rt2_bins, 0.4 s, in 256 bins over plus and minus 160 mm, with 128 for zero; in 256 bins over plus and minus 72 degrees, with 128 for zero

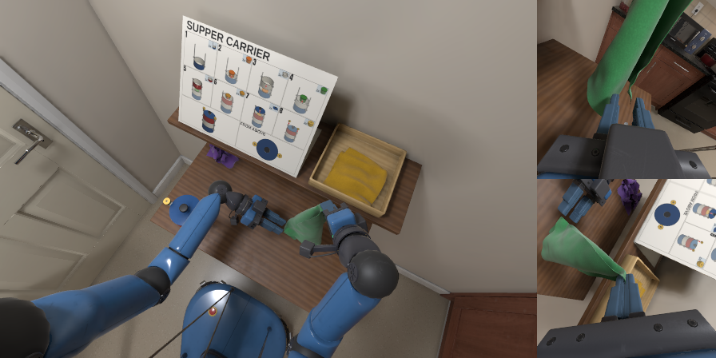R 531 -99 432, 58 43 -69, 38 60 70, 2. L 493 -3 189, 3 -95 -32, -94 -14 31, 24. Base. Camera 293 -51 1037, 36 17 -92, 47 -88 2

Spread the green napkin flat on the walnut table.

0 128 128 128 128 128 128 248 129 117 124 128 128 128 189 128 128 128
